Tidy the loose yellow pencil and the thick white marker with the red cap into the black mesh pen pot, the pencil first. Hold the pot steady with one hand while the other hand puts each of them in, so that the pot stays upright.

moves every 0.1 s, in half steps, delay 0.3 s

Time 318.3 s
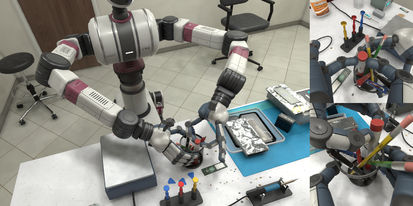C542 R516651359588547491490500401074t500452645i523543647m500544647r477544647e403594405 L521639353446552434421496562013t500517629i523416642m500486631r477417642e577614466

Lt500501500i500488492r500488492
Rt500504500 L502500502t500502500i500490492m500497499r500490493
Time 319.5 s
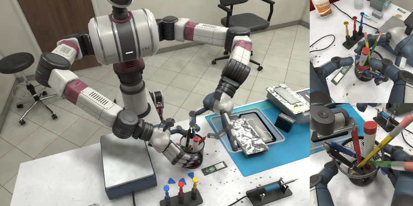C542 R516651359588547491490500401090t500445645i523552647m500553647r477553647e402594405 L526632359446552434421496561027t500523629i523398629m500478630r477399631e582611473

R446468502 L510436512
R440458501 L508440510
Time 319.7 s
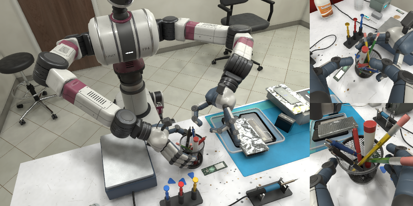C542 R513650360588547490489500401098t500441645i523557647m500557647r477557647e399592405 L528628362446552434421496561027t500523629i523398629m500478630r477399631e584609476

R438450500 L508448510
R440446501 L506458508
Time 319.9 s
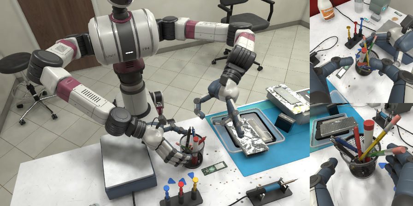C542 R508647360588547490489499401099t500441645i523558647m500557647r477557647e393589406 L530621364446552434421496561027t500523629i523398629m500478630r477399631e584606477

R450448503 L505468505
R460454505 L503478503
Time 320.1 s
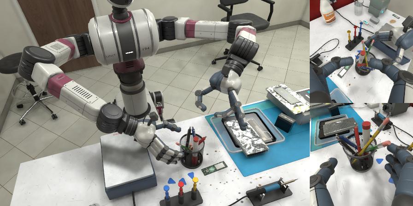C542 R501642360588547490489499401099t500441645i523558647m500557647r477558647e387584407 L531615365446552434421496562027t500523629i523398629m500478630r477399631e584604477

R470464508 L502488502
R478472507
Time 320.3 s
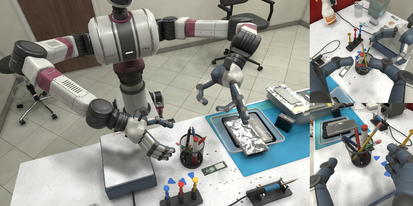C542 R495636361588547490489499401099t500440645i523558647m500557647r477558647e382580410 L531610365446552434421496561027t500523629i523398629m500478630r477399631e584602477

R488484506 L500500500
hold
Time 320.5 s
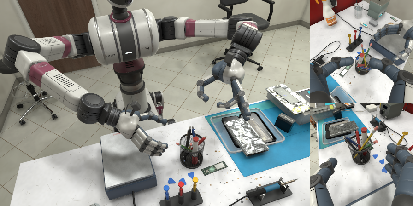C542 R491632361588547490489499401099t500440645i523558647m500557647r477558647e379577412 L532608366446552434421496562027t500523629i523398629m500478630r477399631e584601477

hold
hold
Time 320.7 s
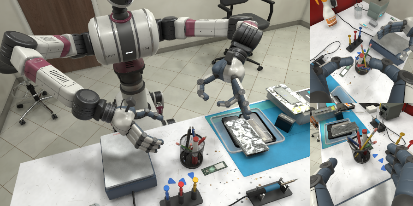C542 R489629362588547490489499401099t500440645i523558647m500557647r477558647e378575413 L531608366446552434421496562027t500523629i523398629m500478630r477399631e584601477

hold
hold
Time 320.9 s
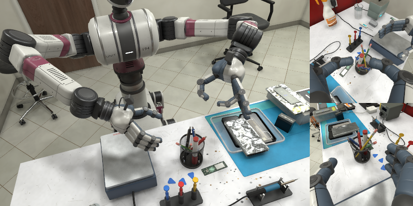C542 R489629362588547491489500401099t500440645i523558647m500557647r477558647e377575413 L532608366446552434421496562027t500523629i523398629m500478630r477399631e584602477

hold
hold
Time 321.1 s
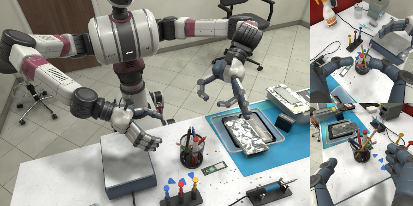C542 R489629362588547491490500401099t500440645i523558647m500557647r477558647e378575413 L532608366446552434421496562027t500523629i523398629m500478630r477399631e584601477

hold
hold
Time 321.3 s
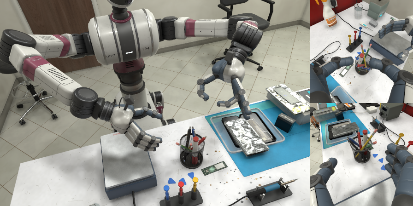C542 R489629362588547491490500401099t500440645i523558647m500557647r477558647e378575413 L532608366446552434421496562027t500523629i523398629m500478630r477399631e584601477

hold
hold
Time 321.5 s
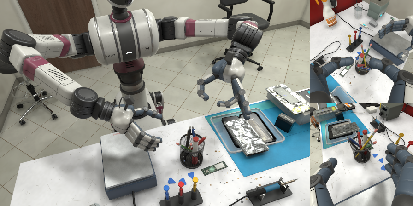C542 R489629362588547491490500401099t500440645i523558647m500557647r477558647e378575413 L532608366446552434421496562027t500523629i523398629m500478630r477399631e584601477

done
